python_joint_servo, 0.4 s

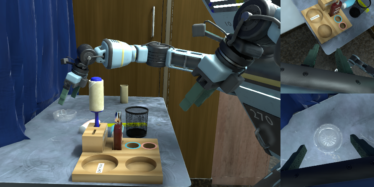R joints 138 46 -104 56 -95 69 -143, 727 -490 94, 38 -18 -91, -43 -90 0, 110. L joints 146 52 -81 126 103 -68 19, 455 106 227, 30 -51 -80, -86 -51 0, 42. Torso joints 250. Base. Camera 712 589 373, -26 -94 -24, -96 27 3
right.servo_j([2.409, 0.804, -1.817, 0.978, -1.656, 1.207, -2.495])
right.gripper.move(0.110)
left.servo_j([2.549, 0.913, -1.408, 2.207, 1.801, -1.179, 0.338])
left.gripper.move(0.042)
torso.move(0.250)
base.move(0.000, 0.000, 0.000)

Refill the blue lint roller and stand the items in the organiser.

right.servo_j([2.367, 0.788, -1.820, 0.951, -1.665, 1.170, -2.496])
